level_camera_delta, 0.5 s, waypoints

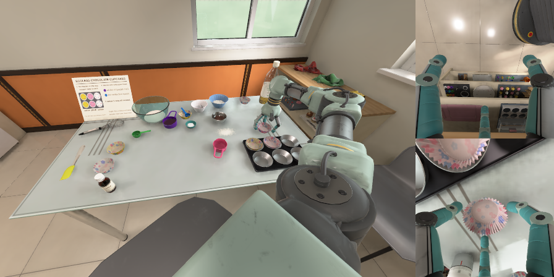R 328 519 625, 0 100 0, -70 0 72, 90, tips 0 -53 146, 46 26 146, -46 26 147. L -506 406 -446, 0 100 0, 77 0 64, 142, tips 0 82 147, 71 -41 147, -71 -41 147. Base. Head -40 45. Camera 547, 0 70 71, 100 0 0

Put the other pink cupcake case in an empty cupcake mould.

R499500500500500500482t500509500i492496500m507497500 L499501499500499500500 B500500500 E500500
